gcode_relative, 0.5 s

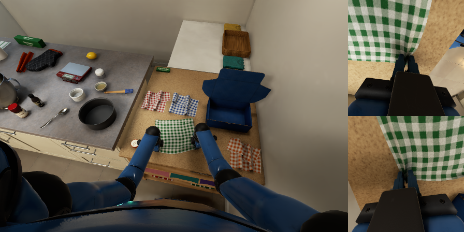R 506 -90 13, 0 1 -100, 97 25 0, 13. L 458 161 13, 1 0 -100, -100 -7 -1, 14. Base. Head 7 56. Camera 99 8 949, 55 7 -83, 12 -99 0

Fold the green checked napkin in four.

T1 G91 G1 X-0.1 Y0.6 Z1.0 A0.0 B0.0 C0.0 S8.0
T2 G91 G1 X0.7 Y0.8 Z0.0 A-0.2 B-0.2 C0.0 S4.4
